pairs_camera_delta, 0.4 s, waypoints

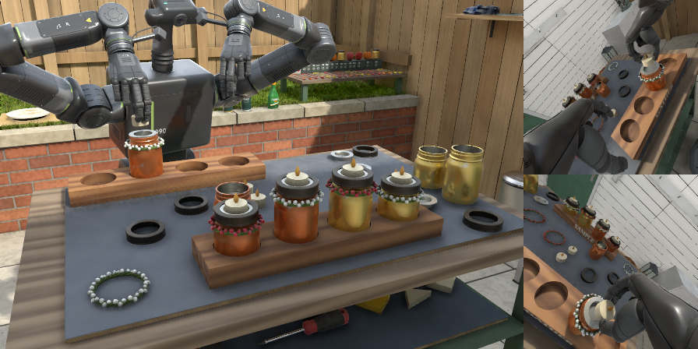R -280 -138 1027, 1 94 34, 46 30 -83, 31, tips 15 22 124, 24 68 125, 6 68 125, -10 41 61, -21 40 55. L -79 -217 1151, 0 94 35, 9 -35 93, 75, tips 15 -2 124, 24 -91 125, 6 -92 125, -10 -41 66, -21 -39 60. Base. Camera 1290, 0 -93 -36

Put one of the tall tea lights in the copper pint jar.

R: position x=+2 y=+5 z=+1 rotation rx=+0.2 ry=+0.0 rz=+0.0 grip=-15 thumb thumb_x=+0 thumb_y=+6 thumb_z=-1 index index_x=-1 index_y=-4 index_z=+0 middle middle_x=+0 middle_y=-2 middle_z=+0 ring ring_x=+0 ring_y=+0 ring_z=+0 little little_x=+0 little_y=+0 little_z=+0 | L: position x=+0 y=+0 z=+0 grip=-1 thumb thumb_x=+0 thumb_y=-1 thumb_z=+0 index index_x=+0 index_y=+0 index_z=+0 middle middle_x=+0 middle_y=-1 middle_z=+0 ring ring_x=+0 ring_y=+0 ring_z=+0 little little_x=+0 little_y=+0 little_z=+0 | base forward=+0 left=+0 turn_left=+0.0
